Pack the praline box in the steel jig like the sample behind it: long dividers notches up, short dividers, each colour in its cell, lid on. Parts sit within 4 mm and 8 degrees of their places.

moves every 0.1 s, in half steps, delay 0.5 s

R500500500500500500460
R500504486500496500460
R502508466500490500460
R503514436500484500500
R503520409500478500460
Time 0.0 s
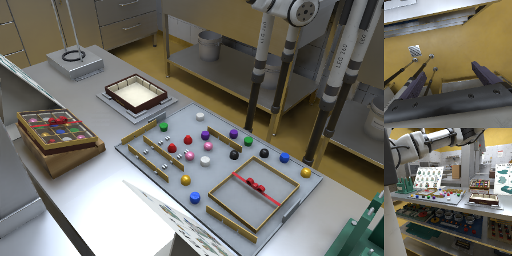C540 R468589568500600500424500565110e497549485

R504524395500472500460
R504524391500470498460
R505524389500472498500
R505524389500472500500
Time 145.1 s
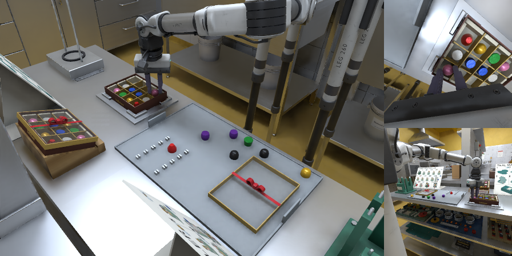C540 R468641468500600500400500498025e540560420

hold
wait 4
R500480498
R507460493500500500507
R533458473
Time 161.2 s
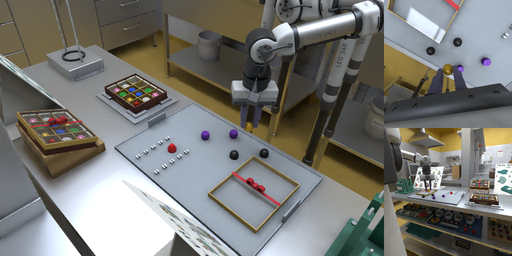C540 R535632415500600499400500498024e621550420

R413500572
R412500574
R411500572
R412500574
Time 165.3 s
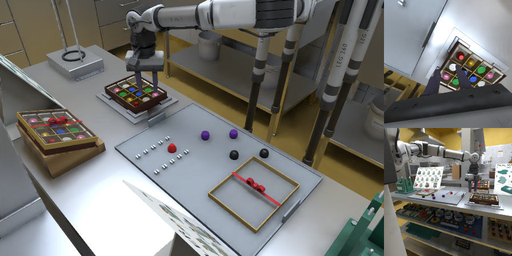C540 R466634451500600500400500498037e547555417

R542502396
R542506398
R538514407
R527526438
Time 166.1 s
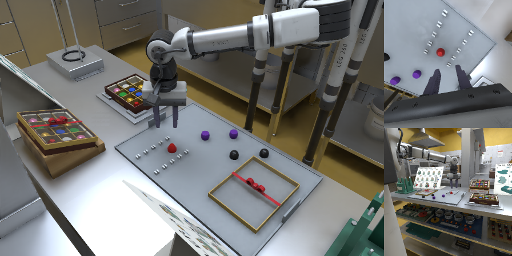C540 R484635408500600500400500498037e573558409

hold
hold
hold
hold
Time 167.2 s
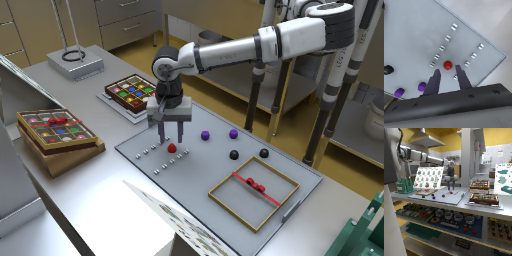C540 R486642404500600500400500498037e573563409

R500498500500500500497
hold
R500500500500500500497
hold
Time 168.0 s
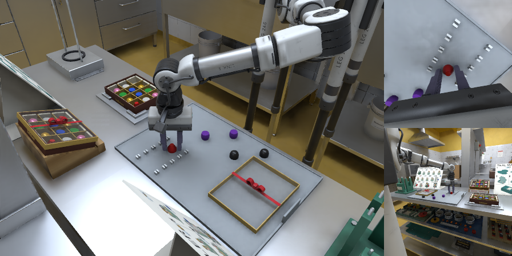C540 R486648405500600500400500498028e573564408

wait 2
R500478500
R497454504
R491432517
R483428538
R471448566
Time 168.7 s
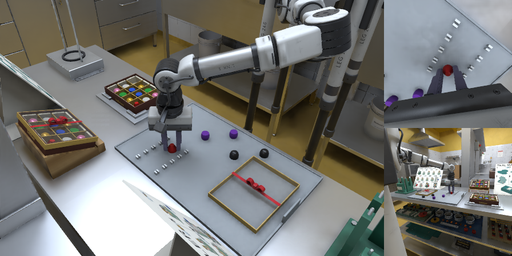C540 R486648405500600500400500498025e573565408

R458478590
R452498601
R452502601
R454500602
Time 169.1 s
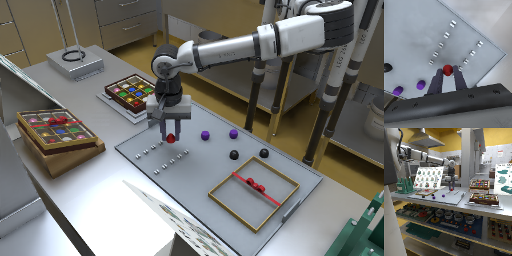C540 R484636408500600500400500498025e572558410

R454500602
R452500601
R452500601
R452500601
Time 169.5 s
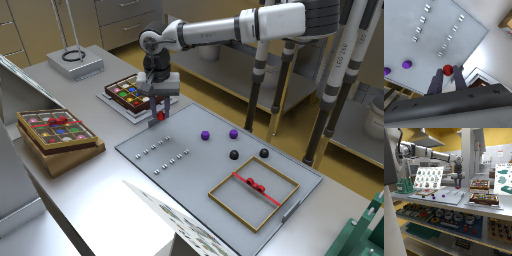C540 R475633428500600500400500498025e561556412

R455500600
R455500600
R454500602
R452500601
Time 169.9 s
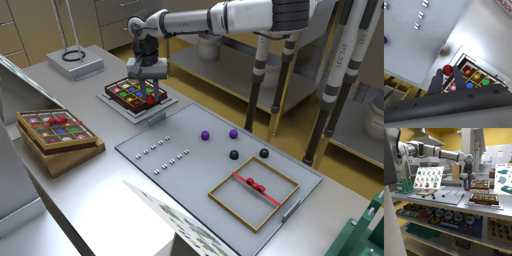C540 R465633449500600500400500498025e547555417

R455504598
R464520579
R474536556
R487538528
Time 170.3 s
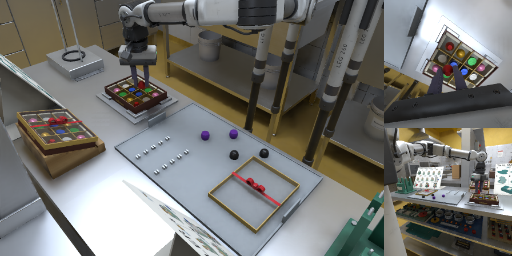C540 R455633471500600500400500498025e531556426

R496530510
R500518500
hold
R498502500
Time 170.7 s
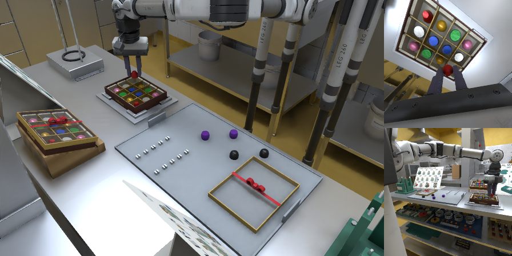C540 R447637487500600500400500498025e518560436

hold
hold
hold
hold
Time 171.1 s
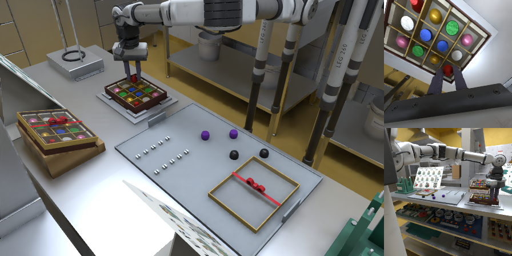C540 R446641489500600500400500498025e517562437

R500500500500500500505
hold
hold
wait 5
R502478498
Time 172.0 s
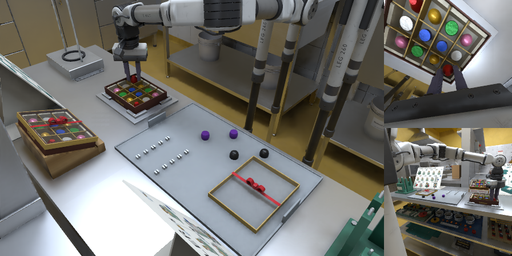C540 R446641489500600500400500498030e517562437

R505458493500498500504
R524456468500494500500
R547472439500488500500e556466457
R560486419500486500500
R565494414500484498500
R568500412500484498500
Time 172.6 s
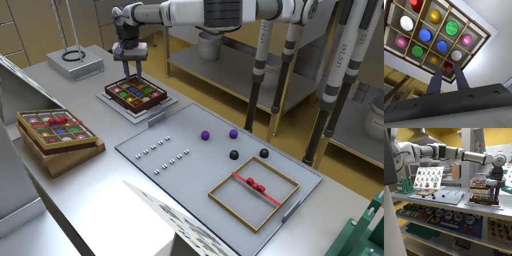C540 R446639488500600500400500498030e518560436

R568502412500484500500
R568500412500484500500
R566498412500484500500
R566500412500484498500
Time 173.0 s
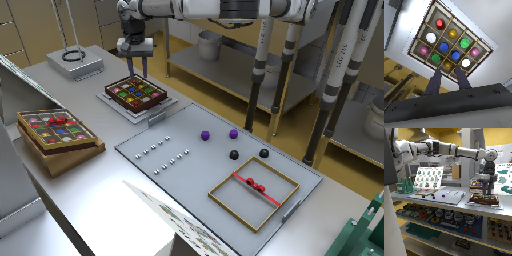C540 R456633475499600500401499490034e532554426

R566502412500484498500
R568500412500482500500
R568500412500484500500
R566500412500484500500
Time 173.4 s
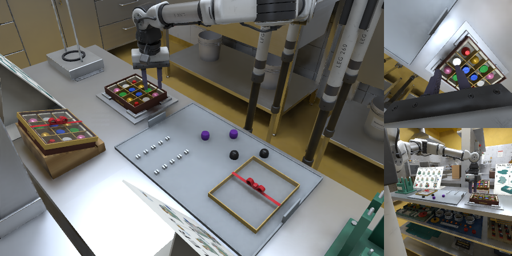C540 R471633457499600500402499478034e551552417

R566500412500484498500
R566500412498484498500
R566500412498484500500
R568500412500484500500
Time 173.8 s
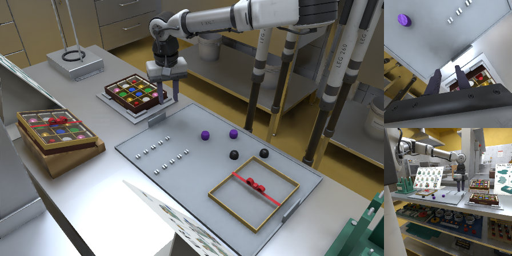C540 R485633439499600500406499466034e570550412

R568500412500482500500
R566500412500482500500
R566500412500484500500
R566500410500484500500
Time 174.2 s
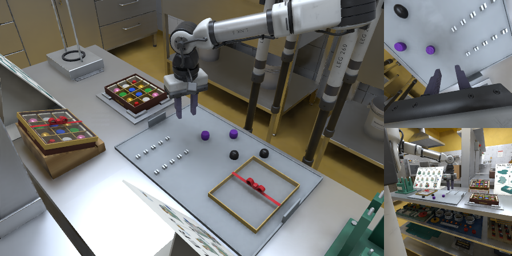C540 R499633420500600500410500456034e587550411

R566502412498484498500
R566502412498484498500
R565500414500484500500
R565500414500484500500
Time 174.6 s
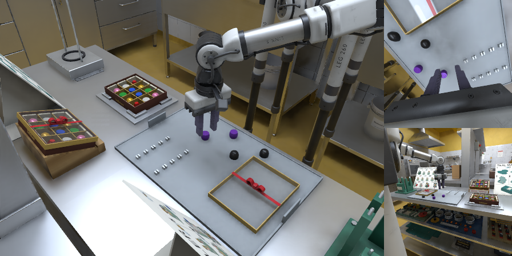C540 R513633402499600500417500445034e601551413

R562502419500486500500
R544514443500490500500
R524526468498494500500
R508522487
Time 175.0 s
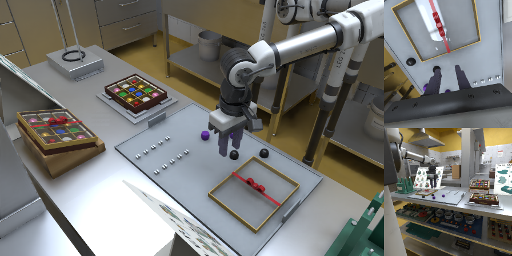C540 R528633383500600500424500435034e610553415

hold
R500502500500500500500
hold
hold
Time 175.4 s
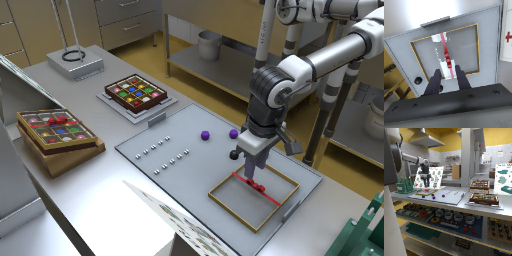C540 R539635369500600501430500429034e613556415

hold
hold
R500514500500500500495
R498528500
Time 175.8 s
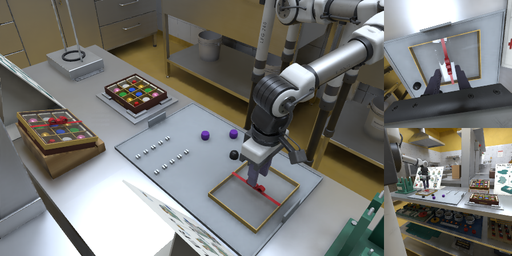C540 R539637368500600500430500428034e613557415

R498534500500500500495
R498528500
R500516500500500500495
hold
R500502500500500500495
hold
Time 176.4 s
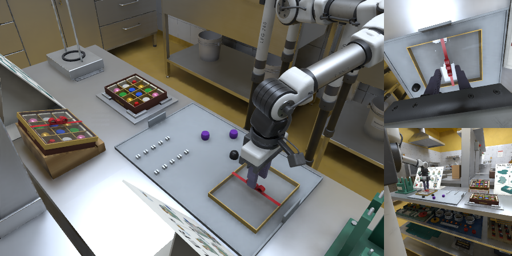C540 R539641368500600500430500428029e613559414

R500500500500500500495
hold
R500500500500500500495
R500500500
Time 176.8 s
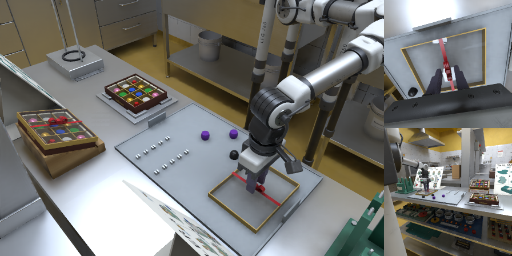C540 R539644368500600500430500428024e613561414

R500500500500500500495
hold
R500500500500500500497
hold
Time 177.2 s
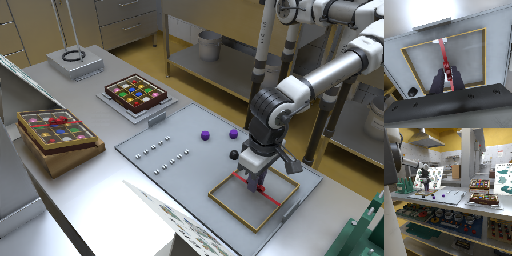C540 R539644368500600500430500428014e613561414

R500500500500500500497
R500500500500500500497
R500500500500500500497
R500500500500500500497
R500496500500500500497
R500478500500500500497
R500454502500500500497e503468509
R492428511500504500497
R480416523500510500497
R459440550498522500497
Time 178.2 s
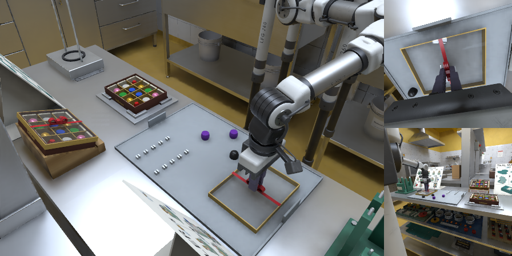C540 R539644368500600500430500428011e613561414

R441474571498532500497
R429494585500536500497
R427498585500536500497
R429500585498538500497
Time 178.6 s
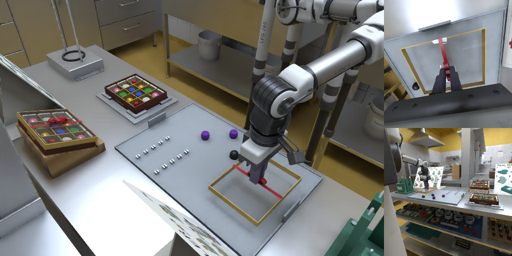C540 R538633370500600500429500430011e612553416

R429500585498538502497
R428500587500538502497
R428500587500536500497
R428500587500536500497
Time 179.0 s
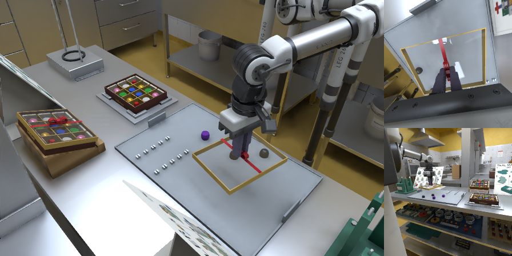C540 R525627384500600499415500447011e607550415

R429500585500538502497
R429500585500538502497
R429500585500536502497
R426500587500536500497
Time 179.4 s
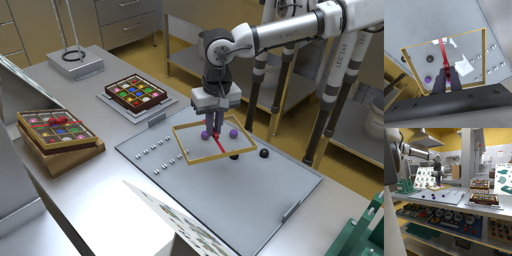C540 R510627402499600498404498473011e596549413

R429500585500538502497
R429500585498538502497
R429500585500536502497
R426500587500536502497e409504521
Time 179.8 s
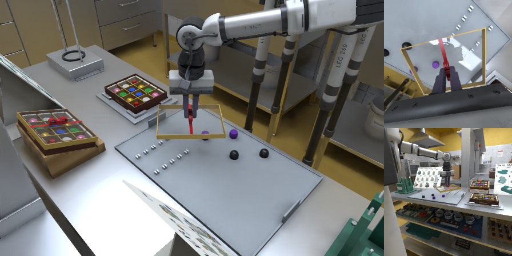C540 R495627420498600497400498499011e581550411

R427500585500538502497
R429498585500538502497
R429500585500536502497
R429500585500536502497
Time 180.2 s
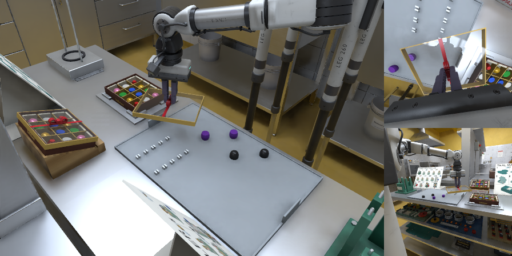C540 R480627438497600497404498526011e563552413

R434504580500534502497
R454514557500526502497
R474524532500514502497
R490520510500504502497
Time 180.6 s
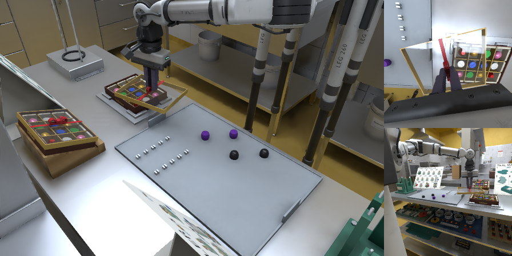C540 R464627456495600498414497551011e544554419

R497510504500502500497
R500502500500500500497
R500500500502500500497
R500500498500500500497
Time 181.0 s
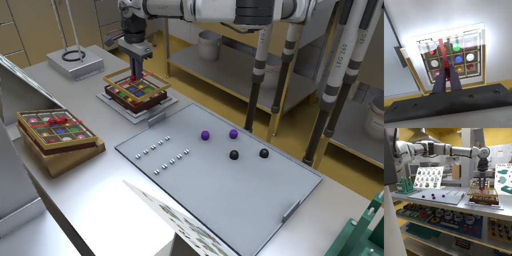C540 R452629470494600499427497568011e531557426

R500500498500500500497
R500498500500500500497
R500498500500500500497
R500500500500500500497
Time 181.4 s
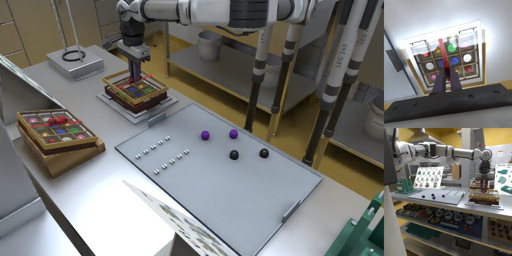C540 R451632471494600499428496569011e531558426

R500500500500500500497
R500502500500500500497
R500506500500500500497
R502512500500500500497
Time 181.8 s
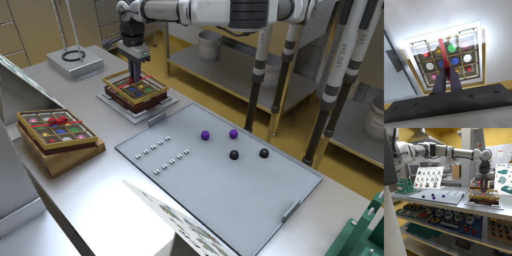C540 R451631471494600499428496569011e531558426

R500514500500500500497
R500512500500500500497
R496508501500500500497
R494506501500500500497
R494508501501500494497
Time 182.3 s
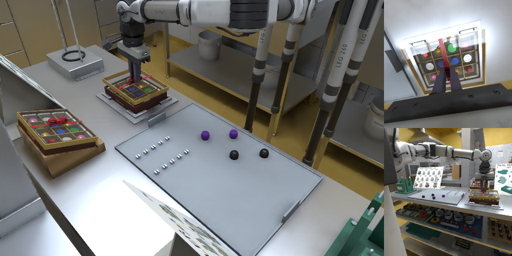C540 R451633471494600499428496569011e531559426

R496512501502500490497
R498512500501500492497
R500510498501500496497
R502510500500500498497
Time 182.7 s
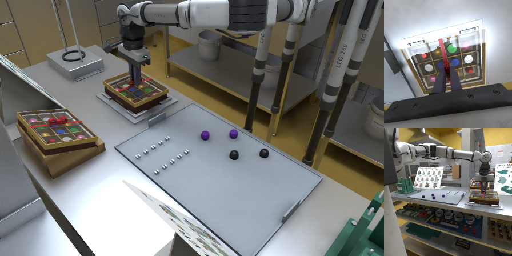C540 R451635471494600499428496569011e530560426

R500510500500500498497
R500510500500500500497
R500508500500500500497
R500504500500500500504
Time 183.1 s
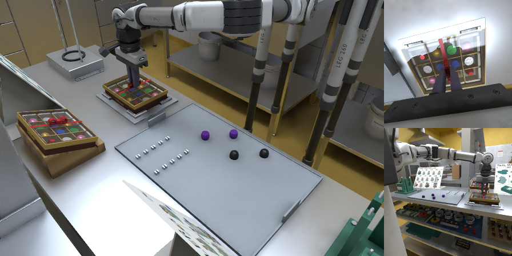C540 R450637471499600500428499569011e528562427

hold
hold
R500504500500500500513
hold
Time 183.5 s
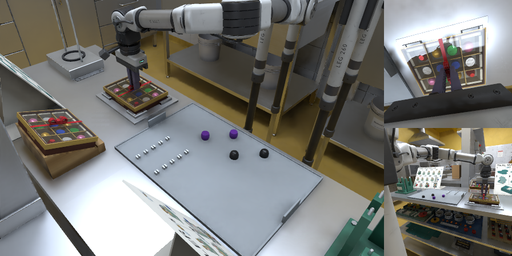C540 R450639471500600500428500569011e527563427

hold
hold
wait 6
R500482500
R502462500500500500526
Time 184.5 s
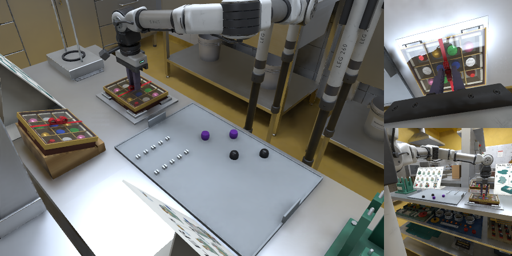C540 R450639471500600500428500569024e527563427

R505436505
R512420512
R526416527
R538420537
R542426542
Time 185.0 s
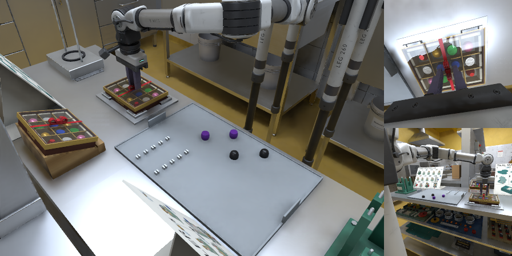C540 R450636471500600500428500569024e528561427

R540432541e514470502
R533450534e507494497
R523468522e503504496
R510484512
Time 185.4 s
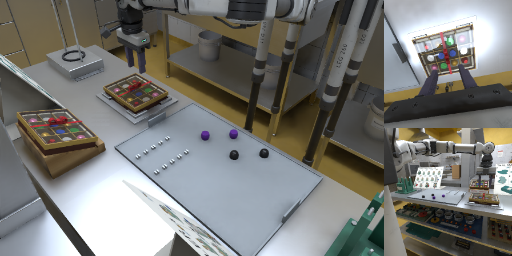C540 R455619476499600500428500569050e531552428

R503492505
hold
hold
hold
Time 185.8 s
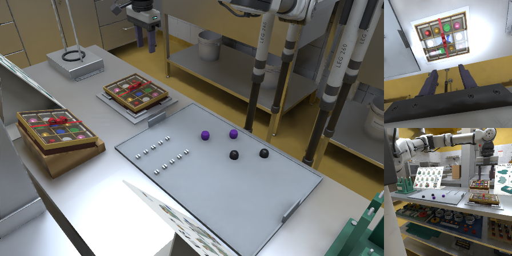C540 R462608483499600500428500569050e533549427

hold
hold
hold
hold
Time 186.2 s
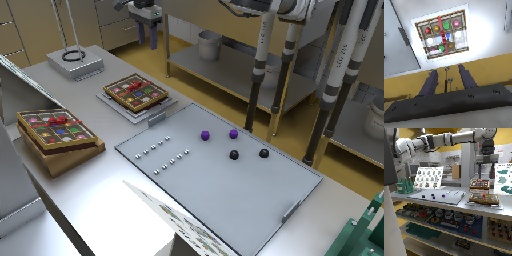C540 R463607484500600500428500569050e533548428

hold
hold
hold
hold
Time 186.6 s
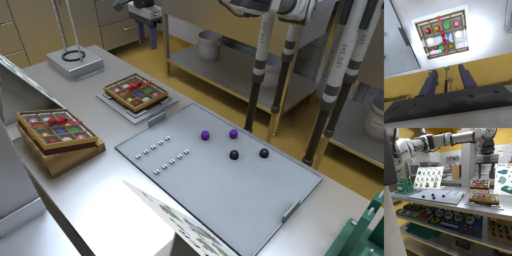C540 R463607484500600500428500569050e533548428

hold
